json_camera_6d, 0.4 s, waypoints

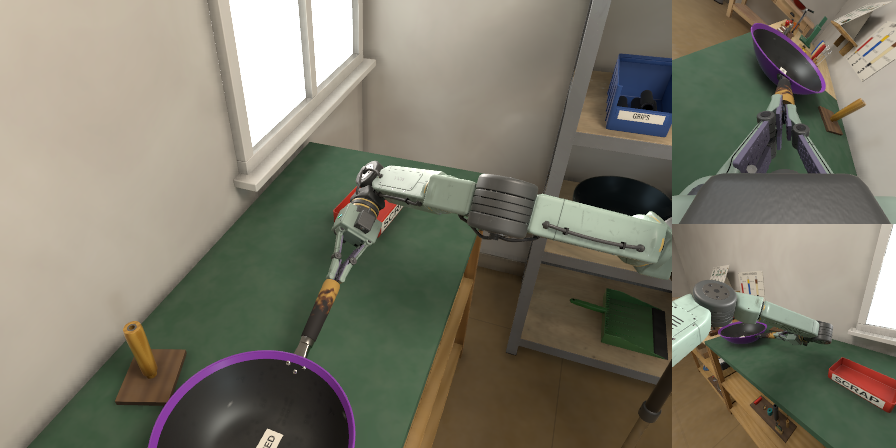R 0 101 1035, -36 79 -49, -83 -52 -21, 3. Base. Camera 845, -4 -79 -62
{"arm": {"position": [0.000, 0.101, 1.035], "rotation": [0.422, -0.331, -0.844, -0.830, -0.515, -0.213], "gripper": 0.003}, "base": [0.000, 0.000, 0.000]}

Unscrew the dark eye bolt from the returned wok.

{"arm": {"position": [0.000, 0.101, 1.035], "rotation": [0.800, -0.017, -0.599, -0.481, -0.614, -0.625], "gripper": 0.035}, "base": [0.000, 0.000, 0.000]}
